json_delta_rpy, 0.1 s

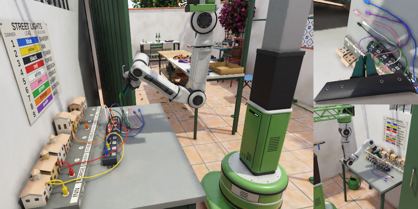R 717 -142 207, 42 -40 -82, -55 60 -58, 11. Base. Camera 681 929 562, -12 -92 -38, -99 14 -3

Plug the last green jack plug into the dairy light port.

{"arm": {"position": {"x": 18.1, "y": -15.8, "z": 2.6}, "rotation": {"roll": 3.6, "pitch": -2.1, "yaw": -1.7}, "grip": 0.00}}
